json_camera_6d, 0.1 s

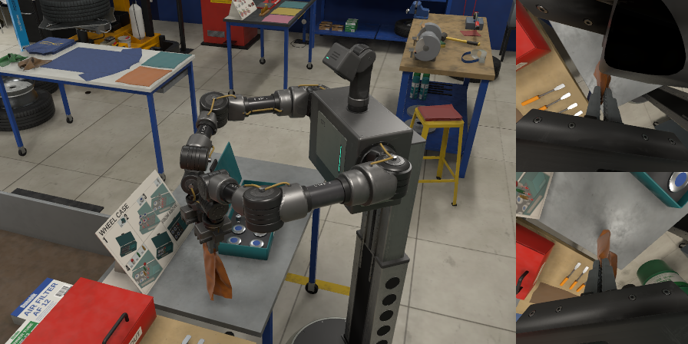R -186 216 1652, 10 91 41, 86 -29 42, 4. L -147 250 1597, -7 75 66, 86 -29 42, 7. Base. Camera 2168, -2 -84 -54
{"right": {"position": [-0.186, 0.216, 1.652], "rotation": [-0.503, -0.304, 0.809, 0.858, -0.289, 0.425], "gripper": 0.004}, "left": {"position": [-0.147, 0.250, 1.597], "rotation": [-0.507, -0.596, 0.622, 0.859, -0.291, 0.421], "gripper": 0.007}, "base": [0.000, 0.000, 0.000]}

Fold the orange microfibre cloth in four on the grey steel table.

{"right": {"position": [-0.210, 0.215, 1.640], "rotation": [-0.495, -0.307, 0.813, 0.863, -0.285, 0.418], "gripper": 0.001}, "left": {"position": [-0.171, 0.248, 1.585], "rotation": [-0.504, -0.597, 0.624, 0.861, -0.288, 0.420], "gripper": 0.007}, "base": [0.000, 0.000, 0.000]}
